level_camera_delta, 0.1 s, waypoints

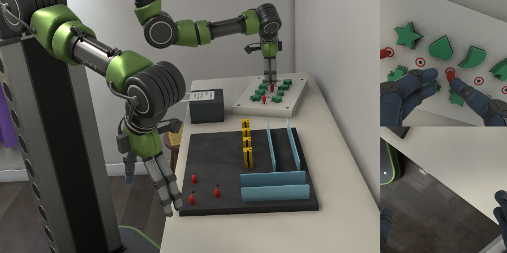R -128 481 756, 0 100 0, 63 0 -78, 126, tips 0 -75 146, 12 74 147, -12 74 147. L 222 576 1550, 0 100 -4, 16 4 99, 15, tips 0 16 145, 12 -16 147, -12 -16 147. Base. Camera 656, -4 42 90, 99 11 0

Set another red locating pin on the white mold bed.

R500500500500500500500 L484480460500509500499t500500500i500501500m500500500 B500500500
